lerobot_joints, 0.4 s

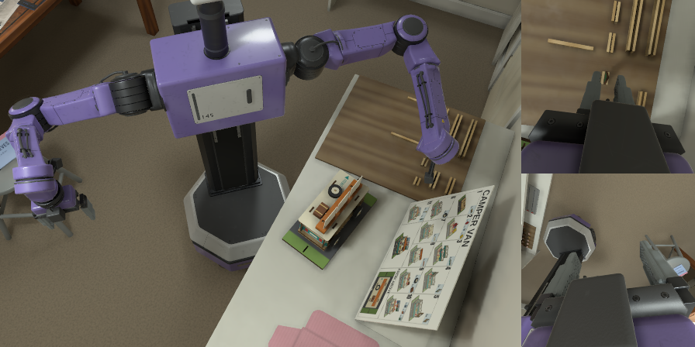R joints 134 108 68 124 -25 -152 82, 329 -460 231, 0 0 -100, 0 -100 0, 94. L joints 69 97 98 107 -59 -133 -163, 307 584 108, -41 36 -84, 67 74 0, 24. Torso joints 739. Base. Camera 918 -74 1298, -48 10 -87, 24 97 -3
{"right_j1.pos": 134.4, "right_j2.pos": 108.4, "right_j3.pos": 68.2, "right_j4.pos": 124.2, "right_j5.pos": -25.3, "right_j6.pos": -152.2, "right_j7.pos": 82.3, "right_grip.pos": 100, "left_j1.pos": 69.4, "left_j2.pos": 96.9, "left_j3.pos": 97.6, "left_j4.pos": 106.7, "left_j5.pos": -59.3, "left_j6.pos": -133.1, "left_j7.pos": -163.1, "left_grip.pos": 26, "t1.pos": 738.6, "forward.pos": 0.0, "left.pos": 0.0, "turn_left.pos": 0.0}

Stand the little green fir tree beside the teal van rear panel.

{"right_j1.pos": 134.4, "right_j2.pos": 108.4, "right_j3.pos": 68.2, "right_j4.pos": 124.2, "right_j5.pos": -25.3, "right_j6.pos": -152.2, "right_j7.pos": 82.3, "right_grip.pos": 100, "left_j1.pos": 68.5, "left_j2.pos": 96.3, "left_j3.pos": 93.9, "left_j4.pos": 105.6, "left_j5.pos": -65.2, "left_j6.pos": -125.7, "left_j7.pos": -166.9, "left_grip.pos": 26, "t1.pos": 738.6, "forward.pos": 0.0, "left.pos": 0.0, "turn_left.pos": 0.0}
